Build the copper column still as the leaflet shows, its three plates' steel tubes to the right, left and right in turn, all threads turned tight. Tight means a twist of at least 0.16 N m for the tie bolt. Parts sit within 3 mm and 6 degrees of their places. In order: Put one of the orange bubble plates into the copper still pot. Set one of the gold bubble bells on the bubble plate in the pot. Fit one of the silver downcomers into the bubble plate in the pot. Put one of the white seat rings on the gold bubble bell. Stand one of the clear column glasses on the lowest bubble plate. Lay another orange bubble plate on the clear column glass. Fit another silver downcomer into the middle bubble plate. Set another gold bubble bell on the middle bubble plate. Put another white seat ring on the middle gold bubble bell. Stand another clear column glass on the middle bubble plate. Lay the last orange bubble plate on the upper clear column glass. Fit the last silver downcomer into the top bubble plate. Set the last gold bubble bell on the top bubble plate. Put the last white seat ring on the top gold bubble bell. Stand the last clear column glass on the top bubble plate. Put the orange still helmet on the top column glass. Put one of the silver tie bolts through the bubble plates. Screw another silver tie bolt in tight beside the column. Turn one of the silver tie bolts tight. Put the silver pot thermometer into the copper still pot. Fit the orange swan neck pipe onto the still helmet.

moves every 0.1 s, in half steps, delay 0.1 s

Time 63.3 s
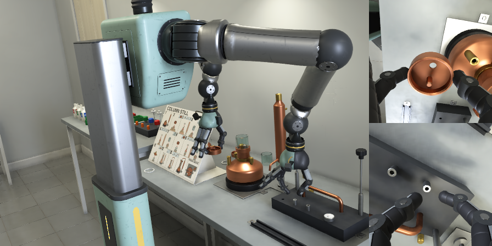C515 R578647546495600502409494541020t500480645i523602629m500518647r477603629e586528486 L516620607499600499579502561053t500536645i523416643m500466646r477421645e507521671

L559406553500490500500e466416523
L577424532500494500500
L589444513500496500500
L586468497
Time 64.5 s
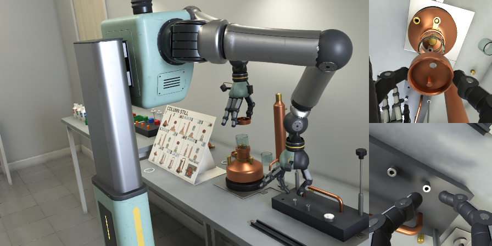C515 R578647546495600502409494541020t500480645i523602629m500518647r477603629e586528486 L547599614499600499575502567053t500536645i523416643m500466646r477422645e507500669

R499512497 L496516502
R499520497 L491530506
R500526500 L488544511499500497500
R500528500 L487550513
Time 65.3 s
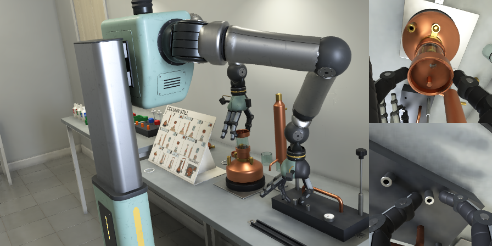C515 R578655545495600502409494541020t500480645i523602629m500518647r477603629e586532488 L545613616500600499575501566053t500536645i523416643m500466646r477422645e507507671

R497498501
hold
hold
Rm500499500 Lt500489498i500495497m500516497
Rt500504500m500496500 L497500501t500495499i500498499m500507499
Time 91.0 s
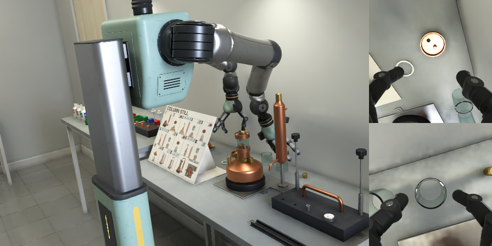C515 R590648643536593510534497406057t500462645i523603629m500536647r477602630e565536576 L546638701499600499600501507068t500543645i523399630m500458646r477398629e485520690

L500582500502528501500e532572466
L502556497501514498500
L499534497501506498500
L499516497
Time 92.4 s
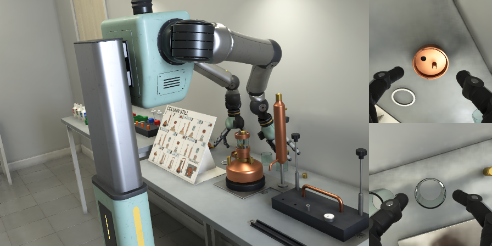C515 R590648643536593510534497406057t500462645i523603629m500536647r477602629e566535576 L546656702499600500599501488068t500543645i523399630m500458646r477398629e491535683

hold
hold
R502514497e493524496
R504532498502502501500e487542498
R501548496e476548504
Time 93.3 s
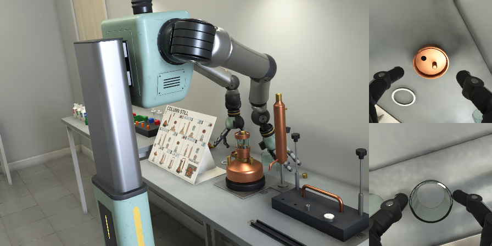C515 R590660643536593510533497406057t500462645i523603629m500536647r477602629e561547576 L546656702499600500599501488068t500543645i523399630m500458646r477398629e491535683

R498500496
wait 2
Rt500502500m500498500
Rt500505500m500494500
hold
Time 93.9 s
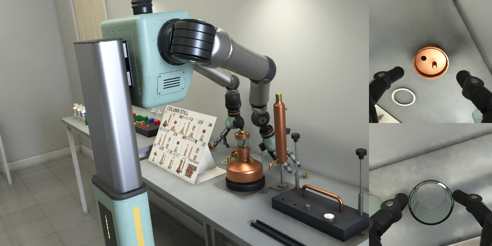C515 R590661643536593510533497406056t500462645i523603629m500536647r477602629e560548576 L546656702499600500599501489068t500543645i523399630m500458646r477398629e491535683

R501498496t500505500m500494500
Rt500505500m500494500
Rt500502500m500494500
Rt500504499i500499501m500493498r500499500
R499496497t500508498i500494505m500487496r500495504
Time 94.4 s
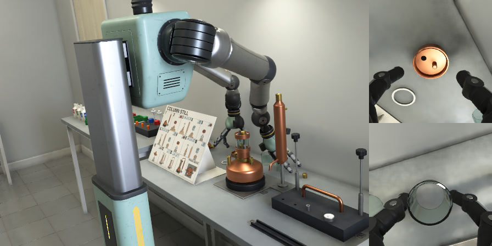C515 R590661643536593510533497406046t500466645i523603629m500530648r477602629e560548576 L546656702499600500599501488068t500543645i523399630m500458646r477398629e491535683

R499480497t500512497m500482494r500494505
R498460496i500494505m500483495r500494505
R498436496t500512497i500494505r500494505
R495414497i500494505r500493505
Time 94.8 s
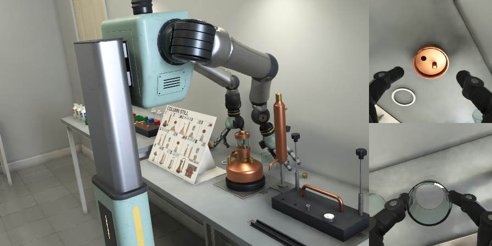C515 R590657643536593510533497406044t500467645i523597634m500528647r477597634e563545575 L546656702499600500599501488068t500543645i523399630m500458646r477398629e491535683

R492390497i500493505r500493504
R486376496r500493504
R474372495m500483495r500493504
R462376496i500496502r500493504
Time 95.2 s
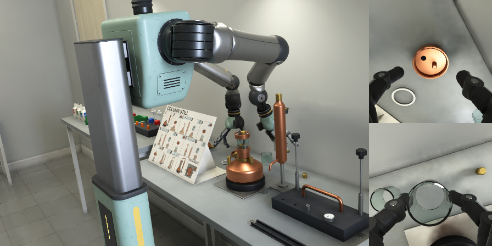C515 R589634643536593511533498406043t500467645i523590639m500529647r477588639e571530571 L546656702499600500599501488068t500543645i523399630m500458646r477398629e491535683

R442384498i500496502r500493504e496420514
R423398497498500499500i500496502r500493503e478400526
R408416495i500495502e458392539
R398428488e449400538
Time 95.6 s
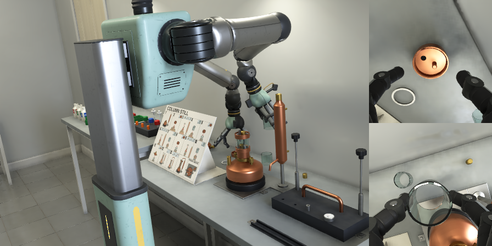C515 R577610643536593511534498406043t500467645i523585642m500529647r477580644e572512573 L546656702499600500599501489068t500543645i523399630m500458646r477398629e491535683

R405444466i500495502e458414520
R420454443i500496502e472424503
R429470418e485438490
R430482402e484444487
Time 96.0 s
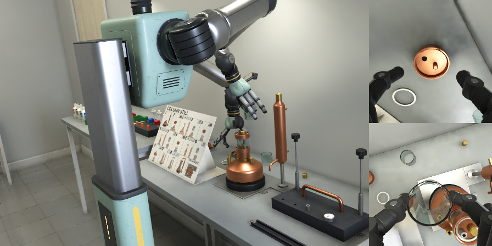C515 R557596637537592511534498406043t500467645i523580644m500529647r477577645e563491577 L546656703499600500599501489068t500543645i523399630m500458646r477398629e491535683

R438490404e481454492
R449494421e488474497
R461498443
R475500462
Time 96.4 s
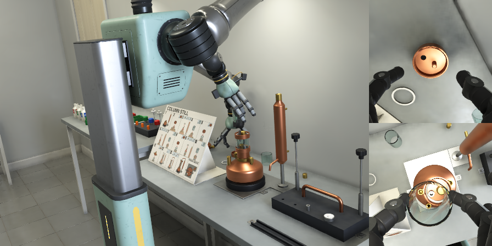C515 R543594618537592511534498406043t500467645i523578645m500529647r477577645e560481575 L546655702499600500599501489068t500543645i523399630m500458646r477398629e491535683

R489500481
hold
hold
hold
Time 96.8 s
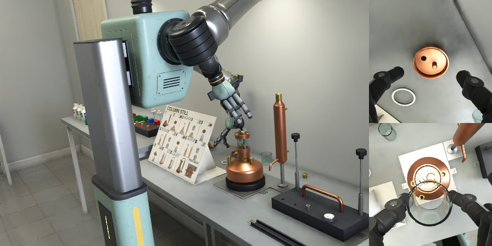C515 R540594613536593511534498406043t500467645i523578645m500529647r477577645e560481575 L546656702499600500599501488068t500543645i523399630m500458646r477398629e491535683

R506512502 L498510496
R516524505 L499524494
R525534509 L499536494e514546475
R529538510 L499540497
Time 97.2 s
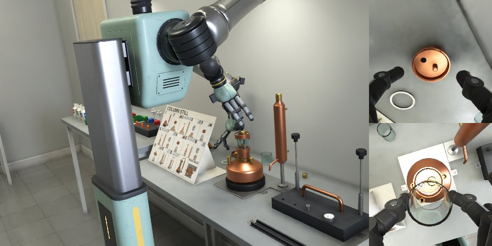C515 R542598614536593510534497406043t500467645i523578645m500529647r477577645e561483575 L546659702499600500599501488068t500543645i523399630m500458646r477398629e492538682

R520534506 L498532496
R506528502 L499516497
R498522496 L498504499
R498516496 L497500498
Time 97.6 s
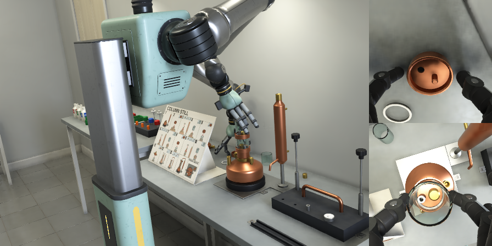C515 R546605616536593510534497406043t500467645i523578645m500529647r477577645e563488576 L547666702499600500599501488068t500543645i523399630m500458646r477398629e494545677

R498506496
hold
hold
hold
Rt500506499m500491498 Lt500497500m500504500
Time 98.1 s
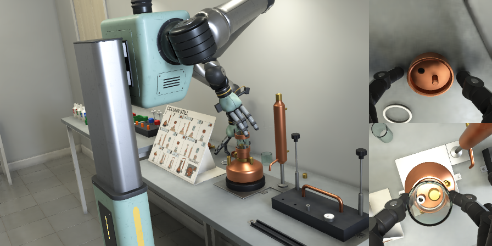C515 R546607616536593510534498406043t500467645i523578645m500529647r477577645e562490577 L546666702499600500599501488067t500543645i523399630m500458647r477398629e494545677

Rt500501500m500499500 Lt500495500m500505500
R499500497t500499500m500501500 Lm500505500
Rt500499500 Lt500495500m500505500
Rt500499500 Lt500495500m500505500
R498496496t500498500i500502499m500501500r500502499 Lt500495500m500505500
R498484496t500495500i500503499m500505500r500503499 Lt500498500i500499499m500503500
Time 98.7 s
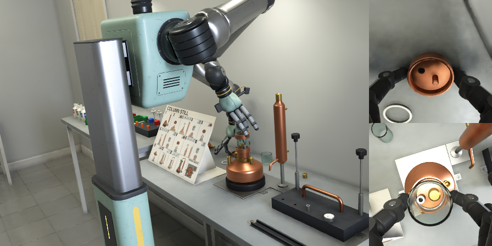C515 R546607616536593510534498406047t500466645i523578645m500531647r477577645e562490577 L546666702499600500599501489056t500538645i523399630m500464647r477398629e494545677

R499468497t500493500i500513493m500507500r500512494 Lt500494499i500501500m500509499r500503502
R499454497t500496500i500516491m500505500r500514492 Lt500490498i500504503m500516497r500506505
R501446496t500499500i500513492r500514492 L498494496t500489498i500506505m500518496r500506505
R506442487500502500500i500511492r500512492 L498482496t500488498i500506504m500518496r500506505
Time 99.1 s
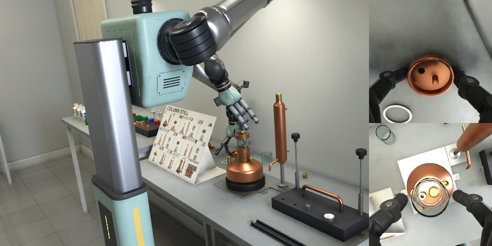C515 R545599616536593511534498406058t500461645i523591638m500537647r477589639e563486575 L546666702498600500599501488054t500537645i523404635m500465647r477401632e494545677

R515442474i500508493r500510493 L498462496500498500500i500504503m500518496r500506505
R530456450499506504500i500507494r500507494e528464439 L499438494500492500500i500503502r500507505
R545474424497512508500 L499418490500484500500r500507504
R551498407495516511500 L499402480500468500500
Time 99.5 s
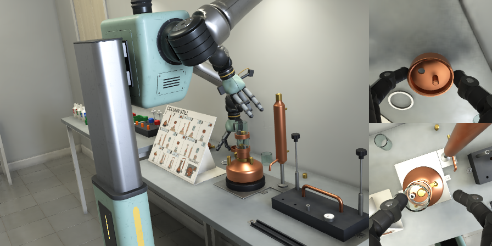C515 R551589608535593509530498405058t500461645i523601631m500537647r477601631e566477565 L546657702499600500600501493053t500537645i523411640m500466646r477409638e491539682

R553520401496518514500 L500394471499450502500i500499499r500506503
R538544413496520514500 L500402464499438502500r500507504
R518562426496520514500 L499414458499434502500
R502580439496520514500e537560469 L496422455499434502500i500497498r500506503
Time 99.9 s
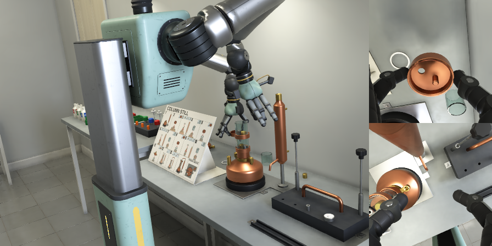C515 R560596588525597502517497401058t500461645i523602630m500537647r477602629e579480546 L547635695499600500595501531053t500537645i523415642m500466646r477417643e484528690

R497594443496520517500e537578469 L497424450497432501500e489472510
R506592437497520515500e546600437 L497432446497432501500e498460503
R521586425499522516500e546614394 L499434440499432502500e508448498
R536578416501522517500e532598368 L499436432499432502500e509444497
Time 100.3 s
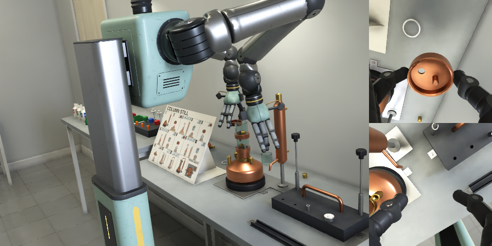C515 R561616575514599496502496400058t500461645i523602630m500537647r477602629e588497536 L546620685499600499567501574053t500537645i523414642m500466646r477421645e480520693

R546570411501522517500e512584357 L499438428499432502500e515450491
R550564409501518513500e496574356 L495444427499430502500e518454488
R552558410501514510500e483556372 L495448427499430502500e519458486
R551554414501510506500e474546390 L494450429497432501500e517458485
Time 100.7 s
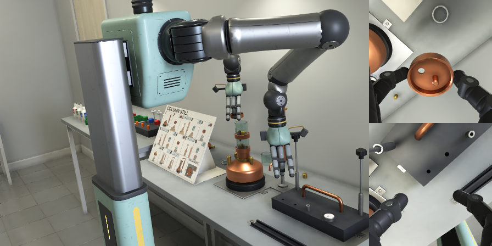C515 R572632555501600495487495401058t500461645i523602630m500537647r477602629e592517505 L546607669500600499522501598053t500537645i523414642m500466646r477421645e481509692

R552554417e472536408 L493450426497430501500e518456483
R545546427e477522437 L492456425499430502500e524456478
R538538441 L491454422499430502500e526460474
R525528462500500500500 L488458423499432502500e524460475
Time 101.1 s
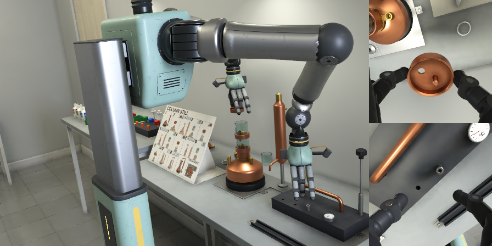C515 R583643538499600495484495401058t500461645i523602630m500537647r477602629e586524485 L545597653500600499470501595053t500537645i523414642m500466646r477421645e485499688

R514520475e493514486 L485460421500430500500e524466475
R504508491 L488462413500434500500e532468466
R498502499 L493468405497440501500e541470455
L504474410497456501500e545476453
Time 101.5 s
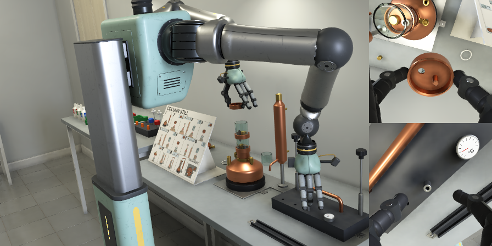C515 R586647533499600495484495401058t500461645i523602630m500537647r477602629e584526480 L544589634501600499428501569053t500537645i523414642m500466646r477421645e491491682

L512482424500472500500
R497498501 L513488444500486500500
L509492465
L503494485
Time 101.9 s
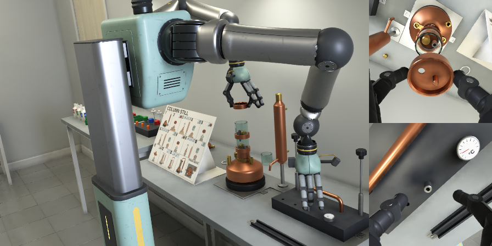C515 R586647533499600495484495401058t500461645i523602630m500537647r477602629e584526480 L547586619501600500416501555053t500537645i523414642m500466646r477421645e500487672

hold
hold
L497498501
hold
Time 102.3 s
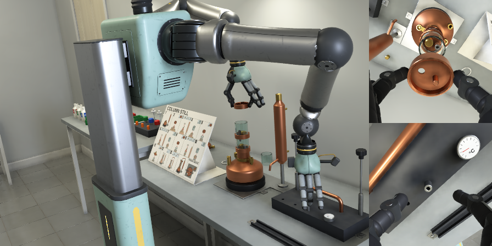C515 R586647533499600495484495401058t500461645i523602630m500537647r477602629e584526480 L547585618501600499416501555053t500537645i523414642m500466646r477421645e501487671

hold
R496498502 L496498502500498500500
hold
R498498503 L496500502
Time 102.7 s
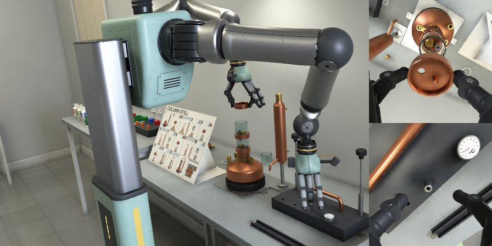C515 R586647533499600495484495401058t500461645i523602630m500537647r477602629e584526480 L547585618501600499416501554053t500537645i523414642m500466646r477421645e501487671

hold
L497498501
hold
R497500501t500503500m500496500 L496504499
R498506499t500507500m500493500 L493518496
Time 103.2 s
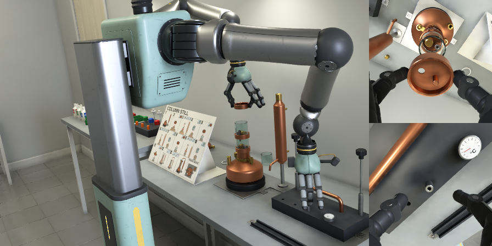C515 R586647533499600495484495401058t500461645i523602630m500537647r477602629e584526481 L547586618501600499416501554053t500537645i523414642m500466646r477421645e501488671

R498512499t500510500m500490500 L489536491502502501500
R498514499t500512500m500489500 L488548485504502501500
R498514499t500512500m500488500 L490548486
R498512499t500501500m500497500 L493536493
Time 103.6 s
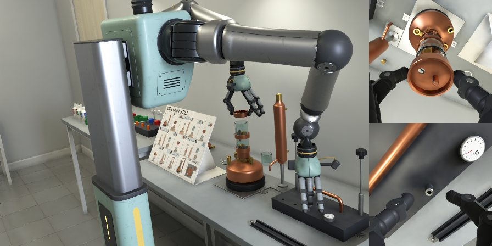C515 R586650533499600495484495401037t500471645i523602630m500526647r477602629e584528482 L545595616501600501416500555053t500537645i523414642m500466646r477421645e504492670

R497512501t500505499i500498501m500492498r500498502 L496526499
R497512501t500502500i500501499m500497500r500501500 L494520501
R497512501t500505500i500501499m500497500 L496512499
R497512501t500504500
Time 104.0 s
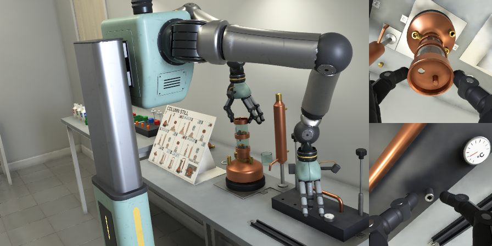C515 R586653533499600495484495401026t500476645i523601630m500519646r477603629e584529483 L545600616501600501416500555053t500537645i523414642m500466646r477421645e506497669

R497508501m500495499r500499500
Rt500506498i500497503m500489496r500498502
Rt500499500i500501500m500500501r500502498
Rt500500501m500504501
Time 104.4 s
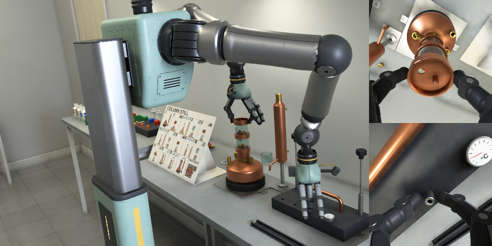C515 R586655533499600495484495401015t500480644i523601630m500513645r477599632e585530484 L545601615501600501416500555053t500537645i523414642m500466646r477421645e506497669

Rt500499501
L496500502
L496500502500502500500
L496500502
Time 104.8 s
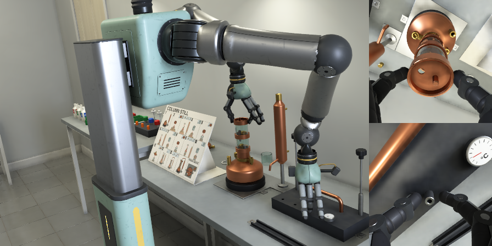C515 R586655533499600495484495401021t500479645i523601630m500518646r477600631e585530484 L545601616501600501416500555053t500536645i523414642m500466646r477421645e506497669

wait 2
Rt500503500m500497500 Lt500494499i500499499m500509499
Rt500505500m500496500 Lt500501500i500499500m500501500
Rm500496500 Lm500499500
Rt500505500m500495500 L497498501t500501500i500499499
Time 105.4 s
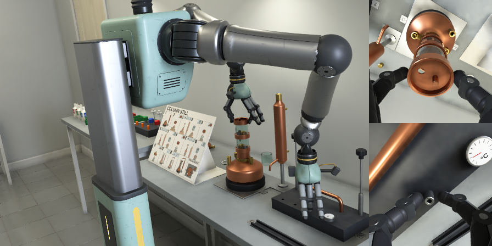C515 R586655533499600495484495401016t500482645i523601630m500516646r477600631e585530484 L545601616501600501417500556055t500538645i523414642m500465647r477421645e506497669

Rt500505500m500495500 L497484501m500499500e498482496
Rt500505500m500495500 L496466502t500501500m500499500r500498499e493474500
Rt500501500m500499500 L495458504t500505500m500495500r500497499e489474502
Rt500504498i500500499m500493497r500501499 L494458513i500491494r500487493
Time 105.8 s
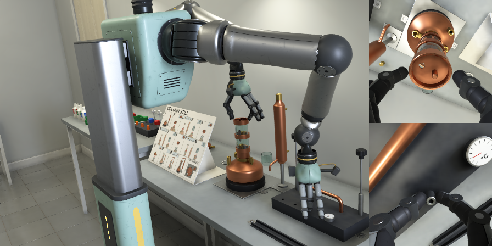C515 R586655533499600495484495401009t500486645i523601630m500513647r477600631e585530484 L545596616501600501417500556058t500539645i523414642m500463647r477420644e505494669

Rt500508496i500497502m500487494r500498501 L491460539500498500500t500504500i500488491r500485491
R497496501t500510495i500494505m500484492r500495504 L489466567500496500500i500489492m500499500r500487491
R497482501i500494505m500485493r500494505 L489476593500490500500i500491493r500489492
R499466502t500510496i500495503m500485493r500495503 L490484610500486500500i500494495r500491493
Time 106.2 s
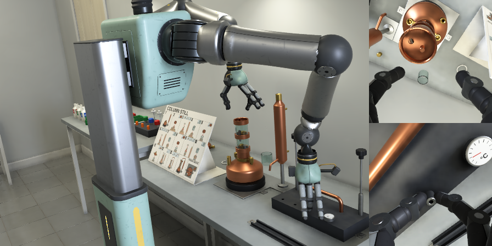C515 R586654533499600495484495401006t500487644i523594636m500511646r477594636e584530483 L544588626501600501416500554066t500543645i523403634m500459647r477405636e498489674

R499456502i500496502r500497502 L493504610500484500500e446506546
R496448499i500497502r500498502 L497526603500484500500e457514536
R487440508500502500500i500493504r500494503 L490544603500482500500i500497497r500499499
R477434521500506500500r500496502 L476554609500480500500
